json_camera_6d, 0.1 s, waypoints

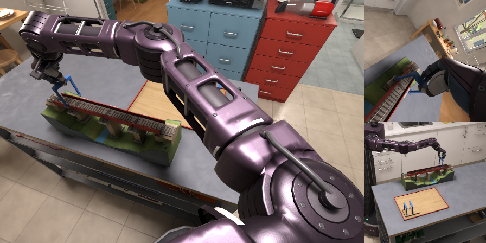R -377 -123 544, 7 42 90, -96 -22 18, 7, tips 13 28 104, 20 48 105, 6 47 105, -8 35 47, -18 35 43. Base. Head -37 53. Camera 598, 0 -61 -80
{"arm": {"position": [-0.377, -0.123, 0.544], "rotation": [-0.271, 0.881, -0.387, -0.960, -0.216, 0.180], "gripper": 0.007, "thumb": [0.013, 0.028, 0.104], "index": [0.020, 0.048, 0.105], "middle": [0.006, 0.047, 0.105], "ring": [-0.008, 0.035, 0.047], "little": [-0.018, 0.035, 0.043]}, "base": [0.000, 0.000, 0.000], "head": [-0.645, 0.919]}

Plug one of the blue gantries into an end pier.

{"arm": {"position": [-0.377, -0.121, 0.547], "rotation": [-0.257, 0.889, -0.378, -0.964, -0.207, 0.168], "gripper": 0.000, "thumb": [0.014, 0.041, 0.099], "index": [0.019, 0.043, 0.103], "middle": [0.005, 0.040, 0.101], "ring": [-0.009, 0.034, 0.048], "little": [-0.018, 0.034, 0.043]}, "base": [0.000, 0.000, 0.000], "head": [-0.641, 0.918]}
